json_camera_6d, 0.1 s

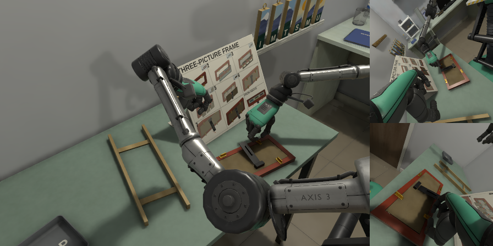R 249 55 1040, -1 77 64, -83 35 -43, 4, tips 18 33 106, 19 61 107, 6 43 68, -10 41 61, -21 40 55. L 20 -11 805, -1 76 65, -77 41 -48, 22, tips 16 -21 106, 17 -72 108, 7 -43 74, -10 -40 66, -22 -39 59. Base. Camera 743, 0 -76 -64
{"right": {"position": [0.249, 0.055, 1.040], "rotation": [0.551, 0.537, -0.639, -0.835, 0.347, -0.428], "gripper": 0.004, "thumb": [0.018, 0.033, 0.106], "index": [0.019, 0.061, 0.107], "middle": [0.006, 0.043, 0.068], "ring": [-0.010, 0.041, 0.061], "little": [-0.021, 0.040, 0.055]}, "left": {"position": [0.020, -0.011, 0.805], "rotation": [0.633, 0.505, -0.587, -0.774, 0.408, -0.485], "gripper": 0.022, "thumb": [0.016, -0.021, 0.106], "index": [0.017, -0.072, 0.108], "middle": [0.007, -0.043, 0.074], "ring": [-0.010, -0.040, 0.066], "little": [-0.022, -0.039, 0.059]}, "base": [0.000, 0.000, 0.000]}

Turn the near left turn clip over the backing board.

{"right": {"position": [0.246, 0.042, 1.022], "rotation": [0.499, 0.557, -0.664, -0.867, 0.313, -0.388], "gripper": 0.004, "thumb": [0.018, 0.033, 0.107], "index": [0.018, 0.061, 0.107], "middle": [0.006, 0.043, 0.073], "ring": [-0.010, 0.040, 0.064], "little": [-0.021, 0.040, 0.057]}, "left": {"position": [0.020, -0.011, 0.805], "rotation": [0.632, 0.505, -0.588, -0.775, 0.406, -0.484], "gripper": 0.022, "thumb": [0.016, -0.021, 0.106], "index": [0.016, -0.072, 0.108], "middle": [0.007, -0.044, 0.073], "ring": [-0.010, -0.041, 0.066], "little": [-0.021, -0.039, 0.059]}, "base": [0.000, 0.000, 0.000]}
